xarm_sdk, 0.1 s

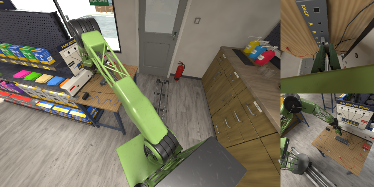R 1035 93 948, 38 -35 -86, 59 80 -7, 14. Base. Camera 7 155 1652, 56 -33 -76, -51 -86 0
arm.set_servo_cartesian([1034.7, 93.4, 947.9, -175.4, 30.7, 146.1])
arm.set_gripper_position(112)
base.move(0.0, 0.0, 0.0)

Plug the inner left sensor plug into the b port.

arm.set_servo_cartesian([1026.8, 84.9, 929.0, -178.7, 31.3, 138.2])
arm.set_gripper_position(0)
